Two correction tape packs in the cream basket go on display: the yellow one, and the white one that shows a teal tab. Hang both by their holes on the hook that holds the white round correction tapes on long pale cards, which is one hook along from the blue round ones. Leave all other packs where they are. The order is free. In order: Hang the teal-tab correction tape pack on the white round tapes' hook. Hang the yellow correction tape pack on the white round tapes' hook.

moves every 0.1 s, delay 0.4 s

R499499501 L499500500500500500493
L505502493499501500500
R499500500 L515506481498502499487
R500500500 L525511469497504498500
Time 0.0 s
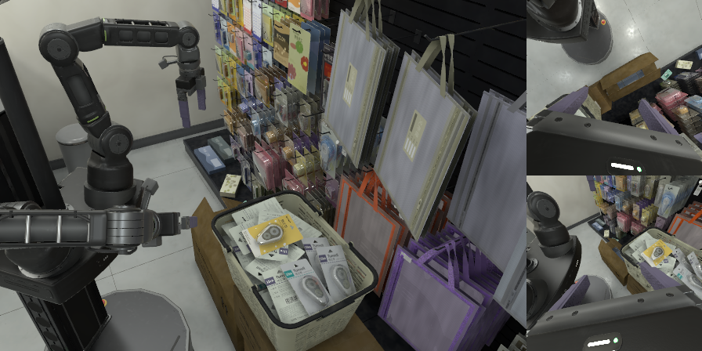C538 R444682432508567574600491497110e355629373 L443679552500600500530500595110e365606521

L531514461496505497483
L534514457495505497500
L535514455495504497493e526498516
L535514455495504497500
L535514456495505497500
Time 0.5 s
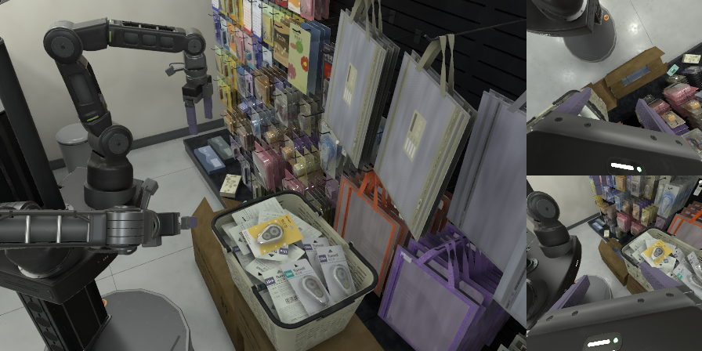C538 R444682432508567574600491497110e355629373 L453684540502600496535503594091e370606526

L535514456495505497500
L535514455495505496500
L535514455495505496500
L535513455495504497500
L536513455495504497500
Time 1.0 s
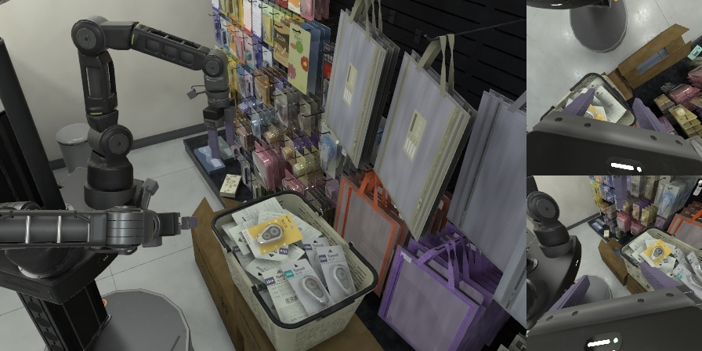C538 R444682432508567574600491497110e355629373 L473692515505599488543509590084e388606539

L536513454495505496500
L535514455495505496500
L534514455495505496500
L534514456495505496500
L535514456495504496500
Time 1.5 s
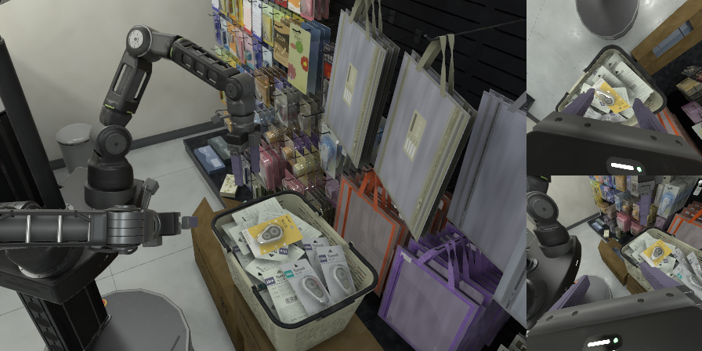C538 R444682432508567574600491497110e355629373 L492699491508597479551514585084e419621554

L535515456495504496500e537533475
L535516456495505496500
L535517456494506496500
L535517456494506496500
L534519457494506495500
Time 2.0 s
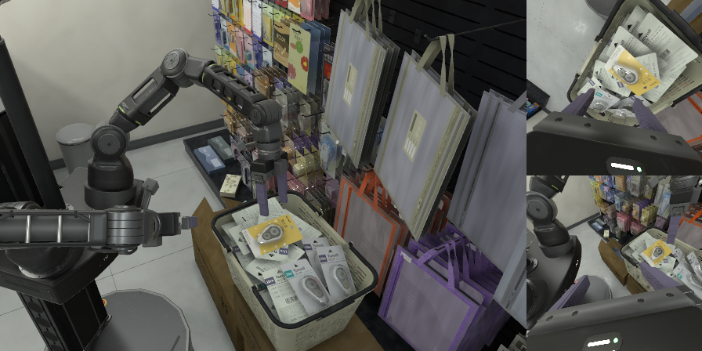C538 R444682432508567574600491497110e355629373 L511707466510595470560519578084e442638544

L534520457493507495500
L529518464494506495500
L520515474495505496500
L512509486497503497500
L505504496
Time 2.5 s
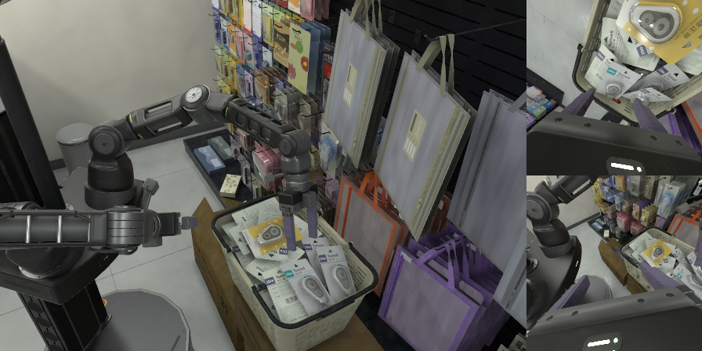C538 R444682432508567574600491497110e354629373 L530717442511590458570523568084e455658521

hold
hold
hold
hold
hold
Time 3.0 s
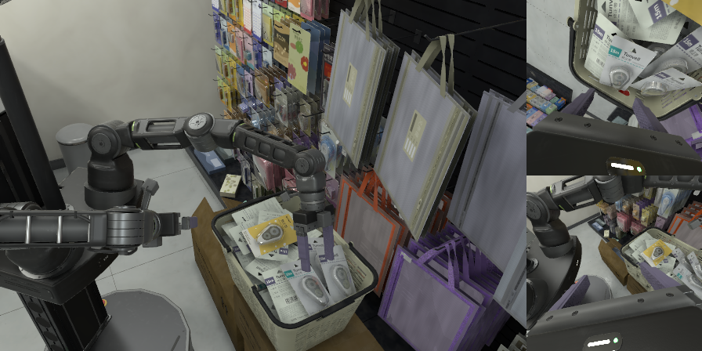C538 R444682432508567574600491497110e354629373 L536722434511588453574524563084e456666510

hold
L498498502
hold
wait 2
L496515500500500499500
L494530499
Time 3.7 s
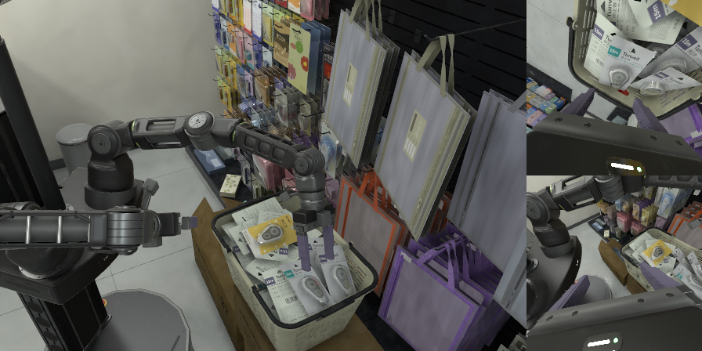C538 R444682432508567574600491497110e354629373 L536722434512588453574524563084e456666511

L494536500501500499500
L494534498
L495526498
L496516498
L497509499
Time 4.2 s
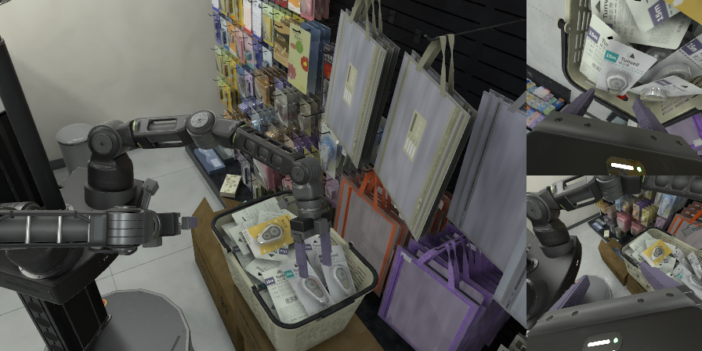C538 R444682432508567574600491497110e355629373 L535733434513588454574522563084e457668514

L498506500
hold
L499500501
hold
hold
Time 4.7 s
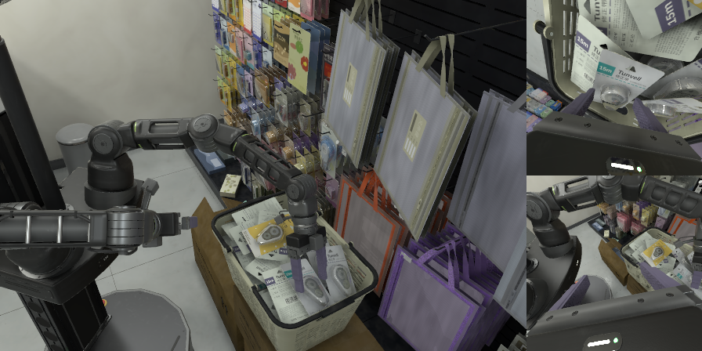C538 R444682432508567574600491497110e354629373 L533742433513588454574522563084e458671515

L499499501500500500493
hold
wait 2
L499499501500500500493
hold
L499499500500500500493
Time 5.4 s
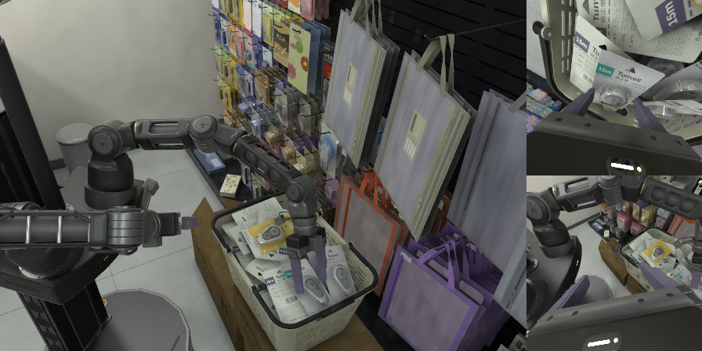C538 R444682432508567574600491497110e354629373 L533742433513588454574522563077e458671515

hold
L499499501500500500493
hold
L499499501500500500493
hold
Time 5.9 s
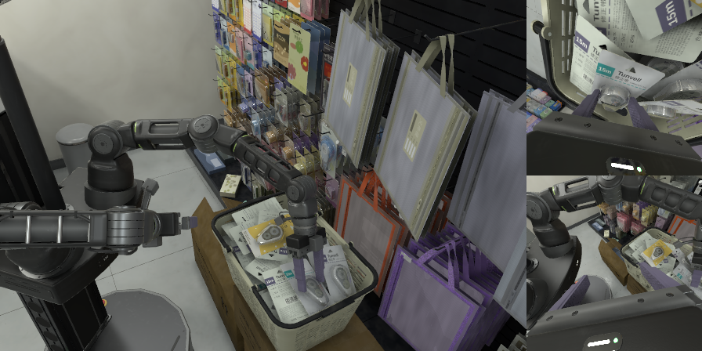C538 R444682432508567574600491497110e354629373 L533742432513588455574522563063e458671515

L499499501500500500493
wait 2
L499490500e499500501
L499480500
L499472501
L499469501
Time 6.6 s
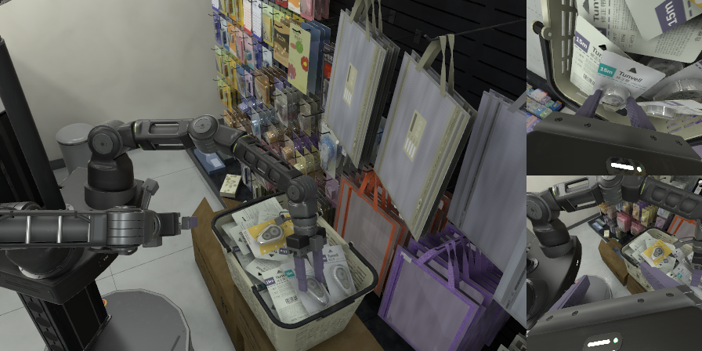C538 R444682432508567574600491497110e354629373 L533742433512588455574522563056e458671515

L498474501
L498482500
L499491500
hold
hold
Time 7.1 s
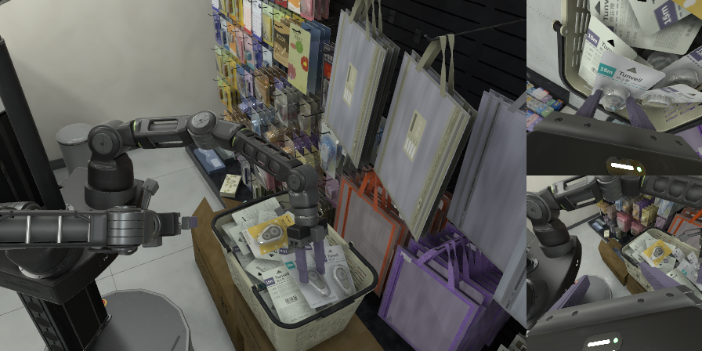C538 R444682432508567574600491497110e355629373 L533730433513588455574522564056e457666515

L498494510503506498500
L496489521507513495500
L495485533510517494500
L493483542512520494500
L493482549513522494500
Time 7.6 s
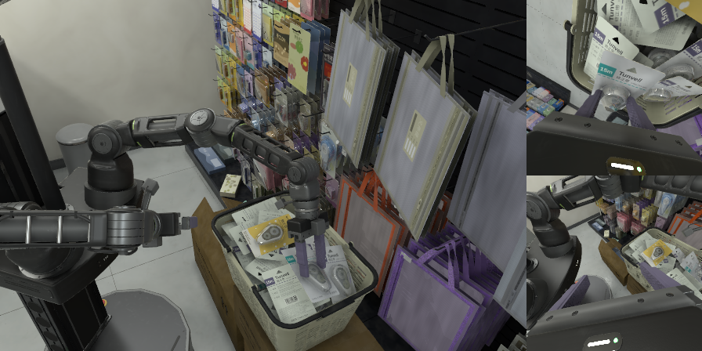C538 R444682432508567574600491497110e355629373 L533727433512589455575522563056e457665514

L492483554513522493500
L492485558512521493500e490473528
L492485560512521494500e486472527
L492486560512520494500e483472525
L492487561512519494500e481474525
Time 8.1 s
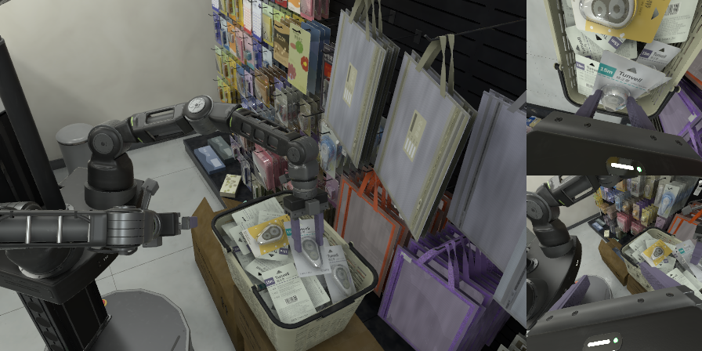C538 R444682432508567574600491497110e355629373 L531719454510595470594501534056e454655525

L492488561511519495500e481478526
L493489561511519495500e480481526
L493490561511518494500e479482525
L493490560511518494500e476484524
L494490560512519494500e475484522
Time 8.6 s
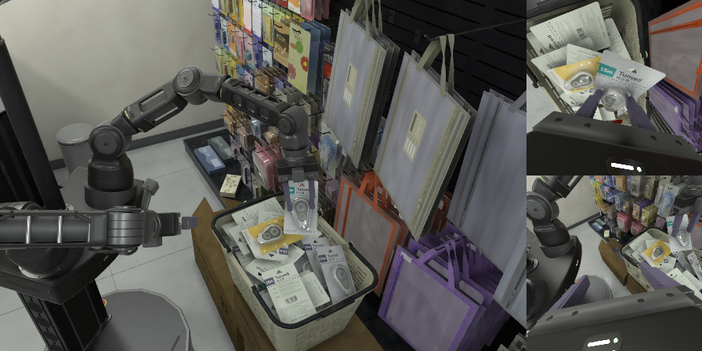C538 R444682432508567574600491497110e355629373 L527712486514598487599485495056e444639541

L495491560512520494500
L496492559512521494500
L497493557512521493500
L498494554513521493500
L499495549513521493500
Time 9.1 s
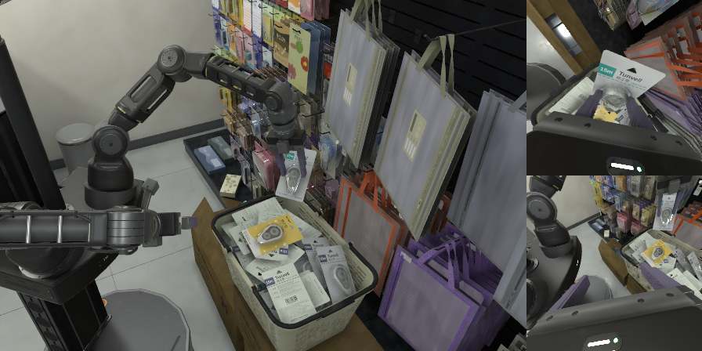C538 R444682432508567574600491497110e355629373 L524706519523597501588480457056e430629554

L499496536510516495500
L499498522506511497500
L500499510503506498500
hold
hold
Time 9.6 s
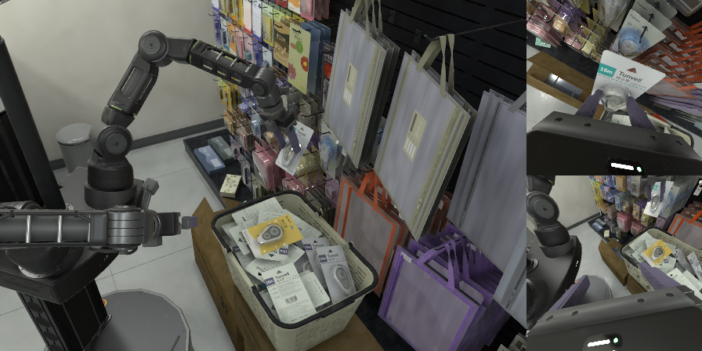C538 R444682432508567574600491497110e355629373 L523704548537592511561484423056e416622559

hold
hold
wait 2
L499499499
hold
hold
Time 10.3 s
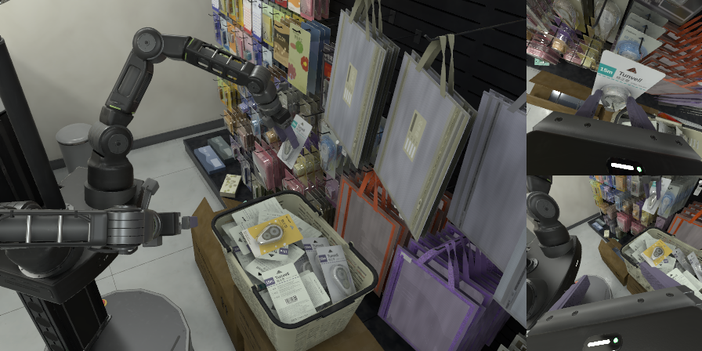C538 R444682432508567574600491497110e355629373 L523704552540591512555486418056e415622560

hold
L497501508
L494503517
L492504524500500499500
L491505527
L492506529
L494505529499500500500
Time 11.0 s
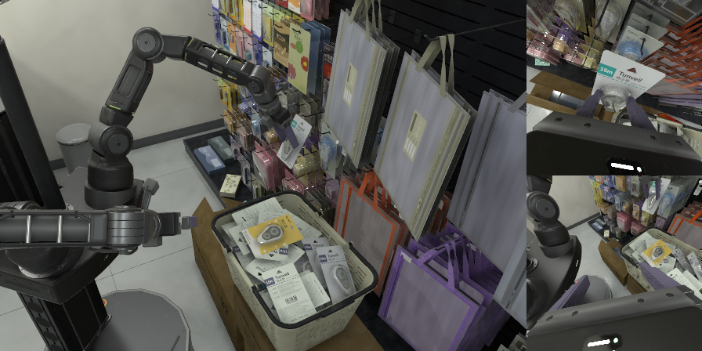C538 R444682432508567574600491497110e355629373 L522705557540591512555486418056e414621560

L497503523
L499501516
L500499508
hold
L499499500
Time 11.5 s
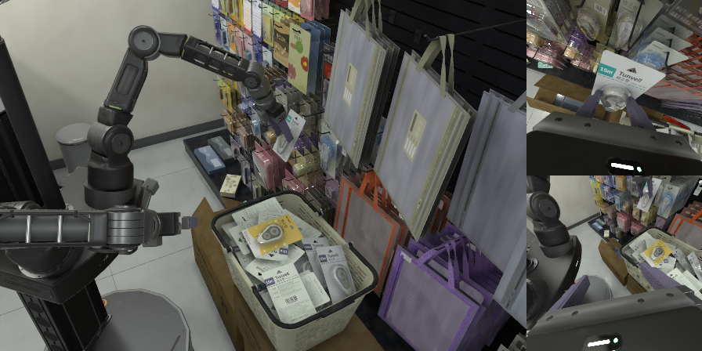C538 R444682432508567574600491497110e355629373 L519708570541591511555485418056e410621562

L499499500500500499500
hold
hold
hold
L503498502500501500500
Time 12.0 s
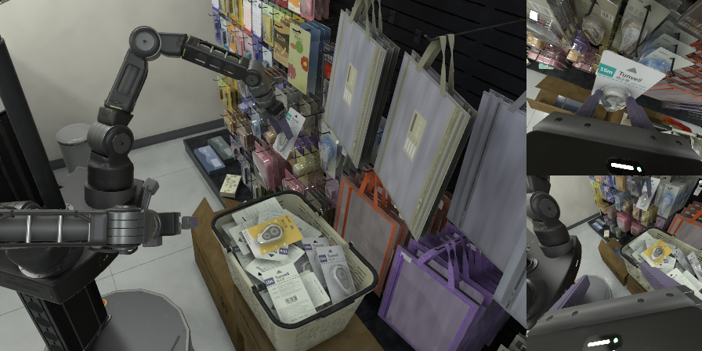C538 R444682432508567574600491497110e355629373 L519708572541590511555485418056e410621563

L506497504500502500500
L508498505500503500500
L508499506
L506501504500501500500e506509508
L505502503
L504503503
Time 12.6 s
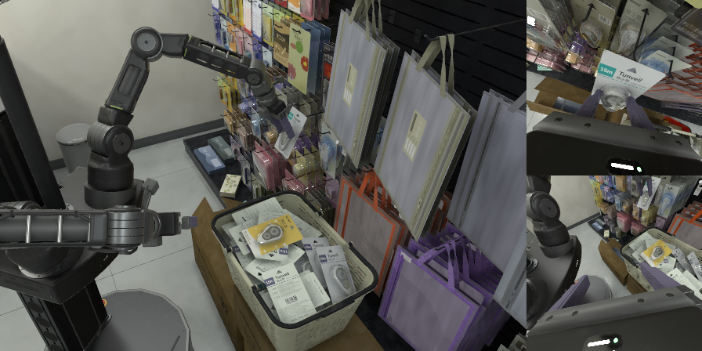C538 R444682432508567574600491497110e355629373 L522707574541590510552485416056e412623564

L505504502500500499500
L507505504501500497500
L508506505503500494500
L508506505503500493500
L508505505503500493500
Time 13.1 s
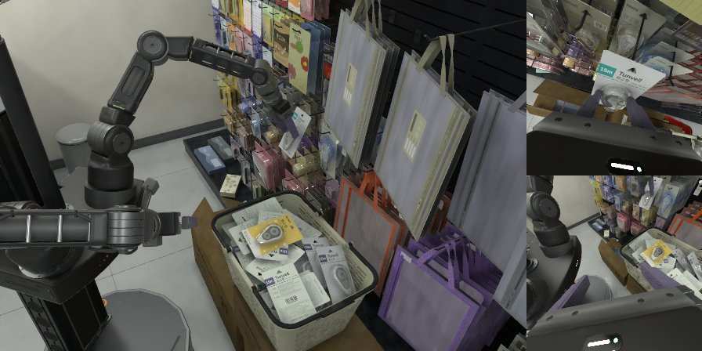C538 R444682432508567574600491497110e355629373 L526709575542590509552485416056e415627567

L513504508505500491500
L519503510506500489500
L521502511506500488500
L521502512507500487500
L521501512507500487500
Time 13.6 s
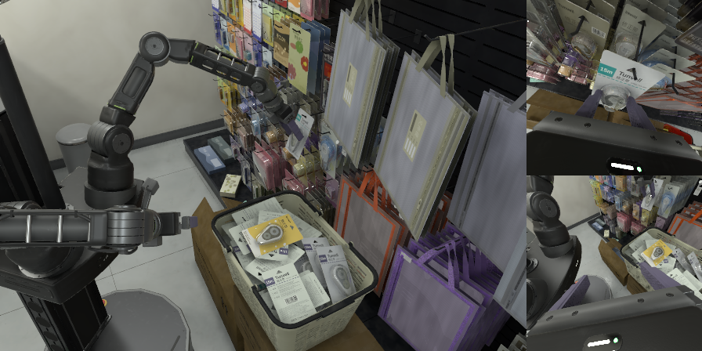C538 R444682432508567574600491497110e355629373 L532713579553584515550484415056e416628568

L520500510506500488500
L512499506504500492500
hold
hold
hold
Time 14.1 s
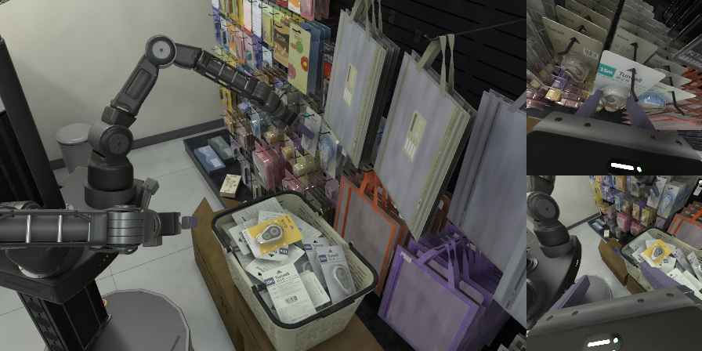C538 R444682432508567574600491497110e355629373 L544714585569568523546483413056e421630565

L500499500
hold
L499499499499500500521
hold
L499498500500500500500
hold
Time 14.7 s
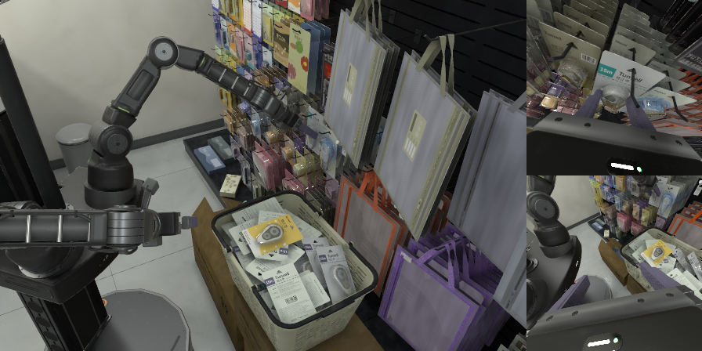C538 R444682432508567574600491497110e355629373 L545714586571566524545484412056e422630565

L499499500
hold
hold
hold
hold
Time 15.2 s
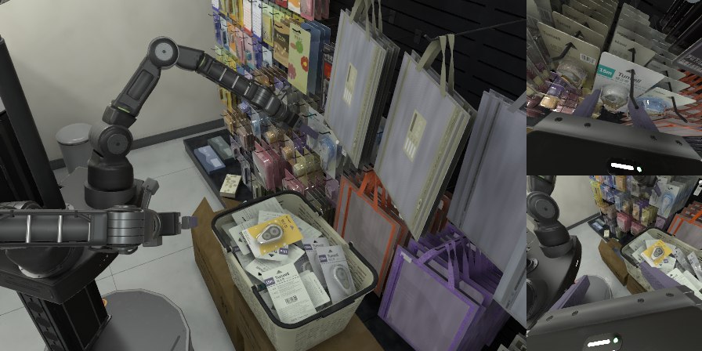C538 R444682432508567574600491497110e355629373 L545714586571566524545483412071e421630565

hold
hold
hold
L485499493
L470499485500500500503
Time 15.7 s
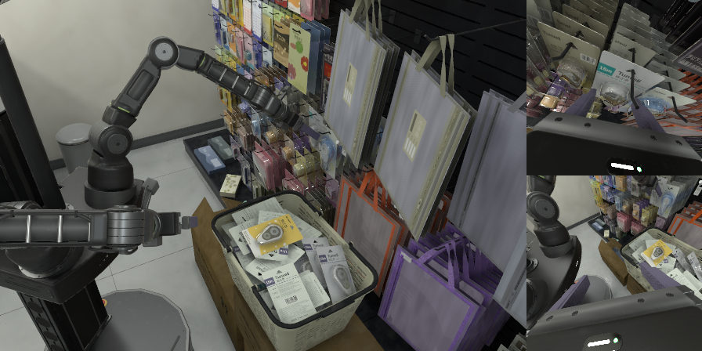C538 R444682432508567574600491497110e355629373 L545714586571566524545483412077e421630565

L459498478
L454499474500500501505
L461497465502499503500
L472494455503497506505
L479494448503497508500
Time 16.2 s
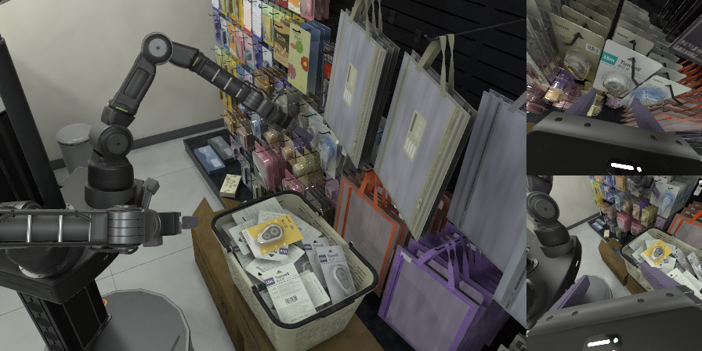C538 R444682432508567574600491497110e355629373 L534714580571566524545483412077e415623562

L482496447503497508500
L484497446504497507500
L485498445503498507500
L487498445503498506500e519507496
L488499446503498506500
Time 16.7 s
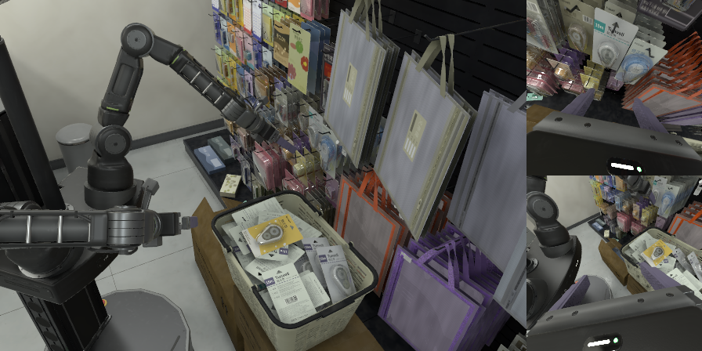C538 R444682432508567574600491497110e355629373 L520712556564571530550492414084e408616553

L488500446503498506500
L488501445503498506500
L489502445503497506500
L490503446503497506500e532514471
L490504446502498506500e525510460
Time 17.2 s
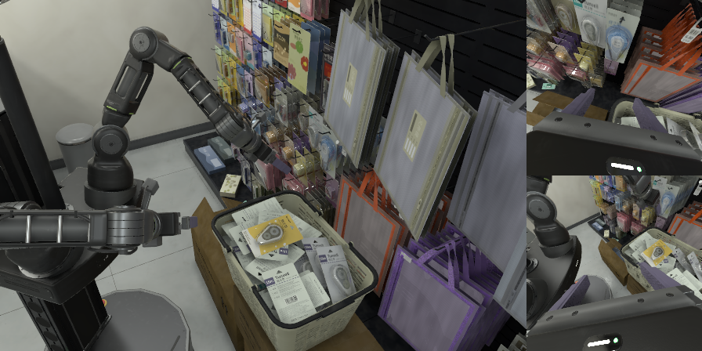C538 R444682432508567574600491497110e355629373 L513711526554575537553503416084e419619549

L489504446503498506500e519508453
L489505447503498506500e516510448
L490507447503498506500e510510443
L490509447504497507500e501510434
L490510449504497507500e491511428
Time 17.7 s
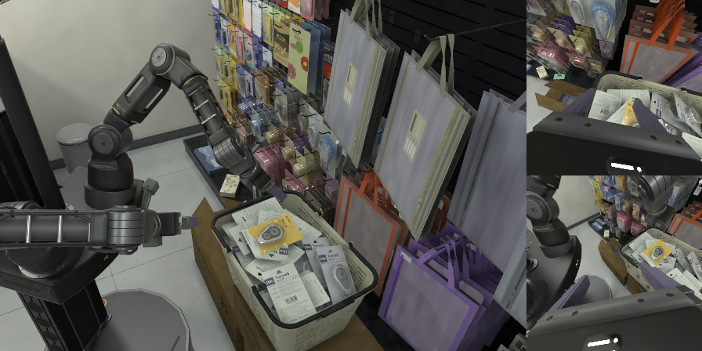C538 R444682432508567574600491497110e355629373 L508713496543579544557514419084e435626531

L491509460503498506500e486511438
L493506473502499505500e486511454
L497503488e492507475
L499500497
hold
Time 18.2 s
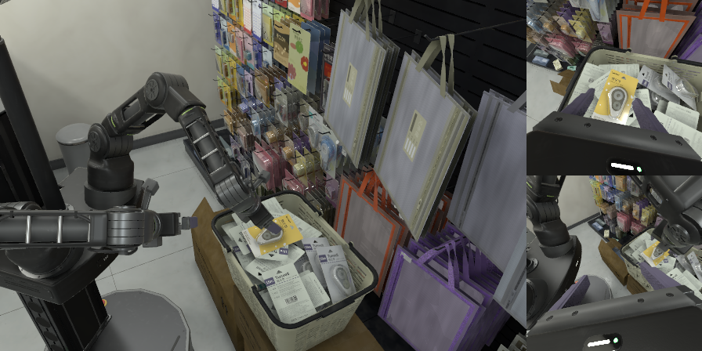C538 R444683431508567574600491497110e355629373 L503718469530580551558527423084e434632497

hold
hold
hold
hold
L500500502
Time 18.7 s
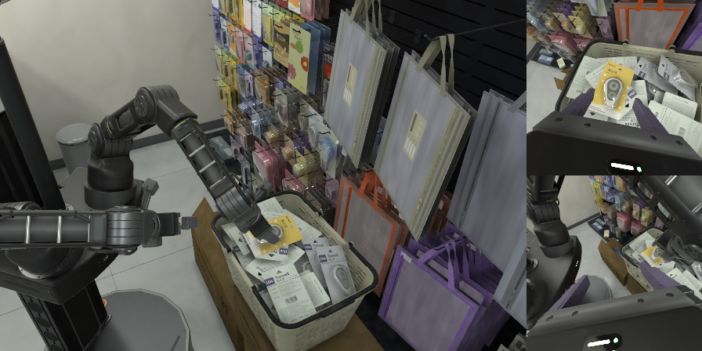C538 R444682431508567574600491497110e355629373 L502719465528581552558529424084e432634490

L500500503
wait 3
L507510513499500500500e499500499
L515521525498500500500e499500498
L517527529498500499500e503502502
L514527526498500499500e508504505
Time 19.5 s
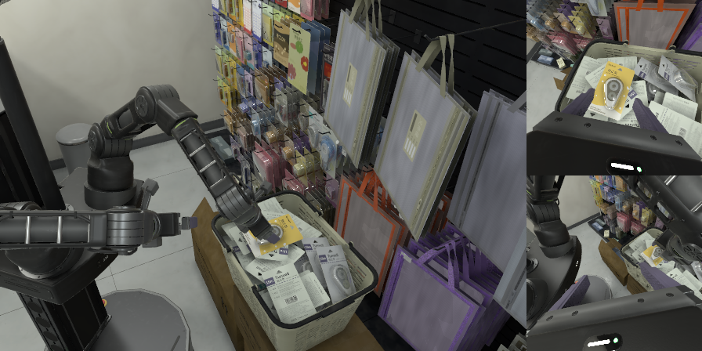C538 R444682431508567574600491497110e355629373 L502719466528581552558529424084e432633491

L507523519
L502516510499500500500
L500510505
L499505504
L499502502
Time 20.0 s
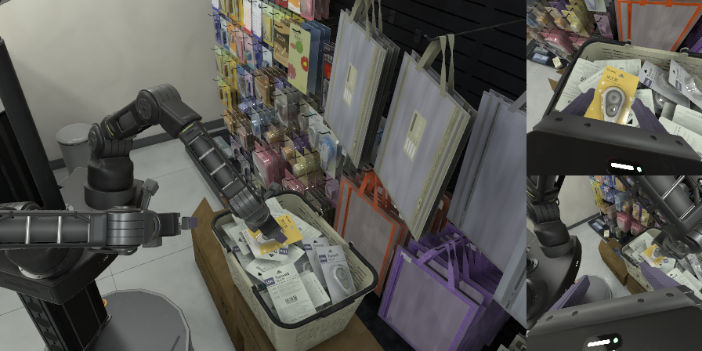C538 R444682432508567574600491497110e355629373 L509732478529582550558527423084e434635492

L500500501
hold
hold
L499499501500500500493
hold
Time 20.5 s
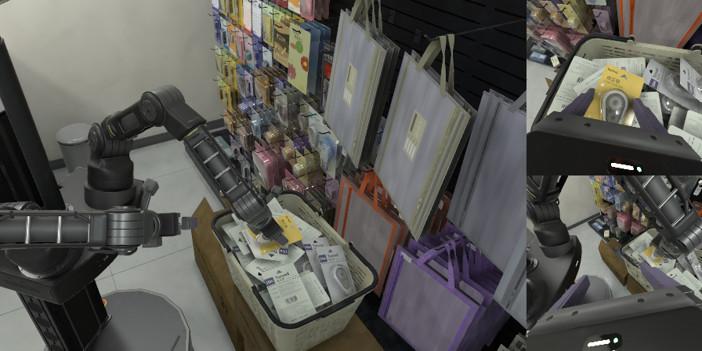C538 R444682432508567574600491497110e355629373 L510736479529582550558526423084e435635492

hold
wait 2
L499499501500500500493
hold
L499500501500500500493
hold
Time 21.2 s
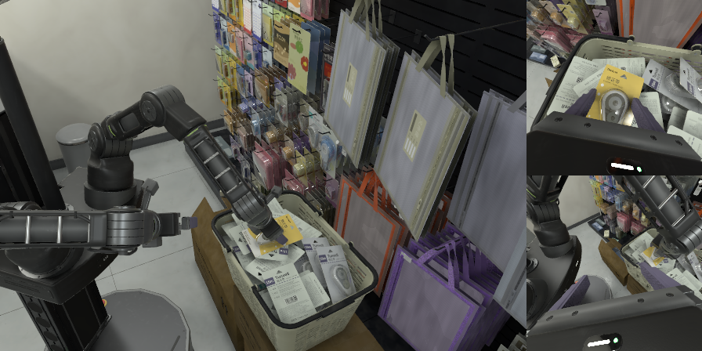C538 R444682431508567574600491497110e355629373 L510736479529582550558526423077e435636492

L500499501500500500493
hold
L499499501499500499493
hold
L499499501500500500493
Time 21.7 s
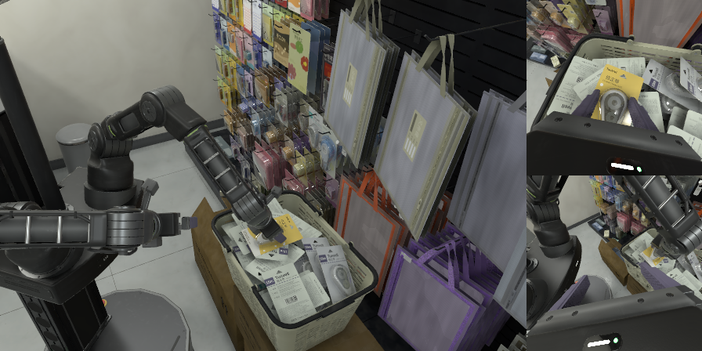C538 R444682431508567574600491497110e355629373 L510736479528582550558527423059e435636492

hold
hold
hold
L499490501
L499481501
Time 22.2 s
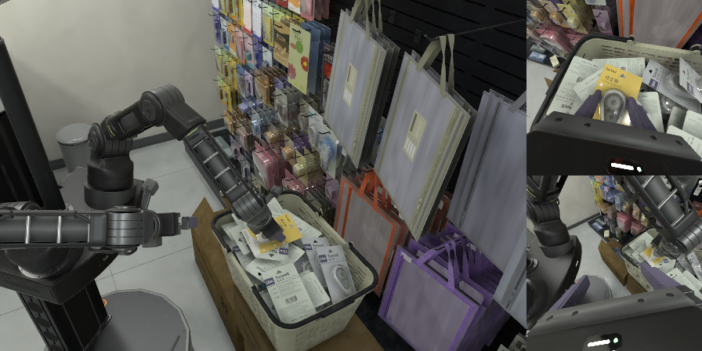C538 R444682431508567574600491497110e355629373 L510736479529582550558526423057e434635492

L499473501
L500470501
L500475501
L499482501
L499490501
hold
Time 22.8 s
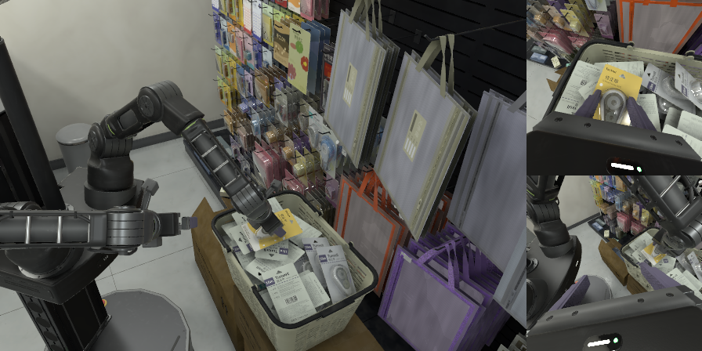C538 R444682432508567574600491497110e355629373 L510727479529582549558526423057e432631495

hold
hold
hold
L500489512
L501478525500500499500
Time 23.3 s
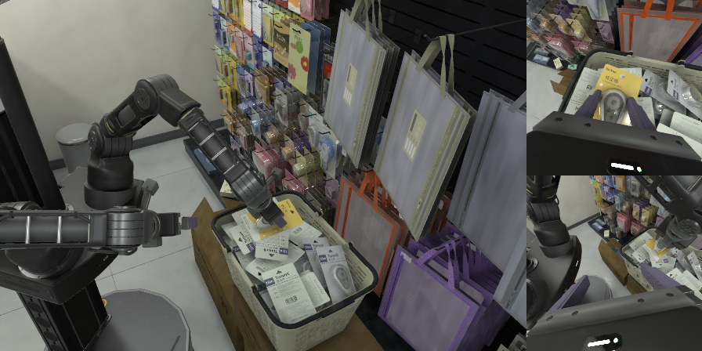C538 R444682431508567574600491497110e355629373 L510721479529582550558526423057e431630496

L501475540502501493500
L502477550504502487500
L503481555505503482500
L504486556505503480500
L504491557505503480500
L503494557506502480500
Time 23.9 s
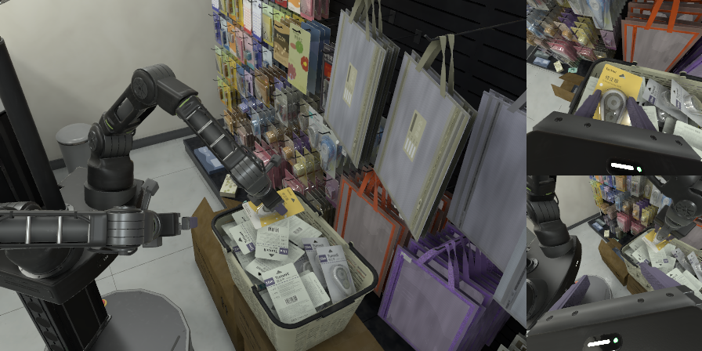C538 R444682432508567574600491497110e355629373 L511711495538577551559522423057e425620506

L503497557506502481500
L504498557505503481500
L505500557505503481500
L506501556505503481500
L507502555505503481500
